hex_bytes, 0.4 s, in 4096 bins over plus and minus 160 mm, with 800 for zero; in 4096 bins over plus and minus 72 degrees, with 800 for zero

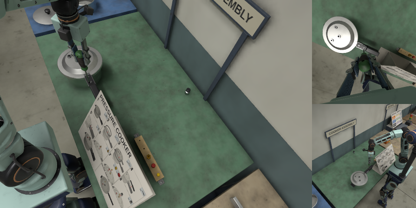R -231 598 535, 0 100 0, 94 0 -34, 30. Base. Camera 1767, 9 86 50, 99 -10 0

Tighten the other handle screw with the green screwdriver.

8077F37F980080D28AD91800800800
